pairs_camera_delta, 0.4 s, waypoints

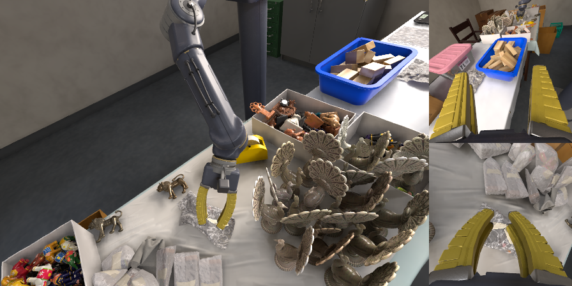R -7 212 585, -19 98 11, -98 -19 6, 27. L 755 -659 980, -37 87 -32, -85 -18 49, 110. Camera 613, -15 -68 -71

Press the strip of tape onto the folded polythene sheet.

R: position x=-1 y=+2 z=+2 rotation rx=+0.4 ry=-0.8 rz=+1.4 grip=-1 | L: position x=+0 y=+0 z=+0 grip=+1
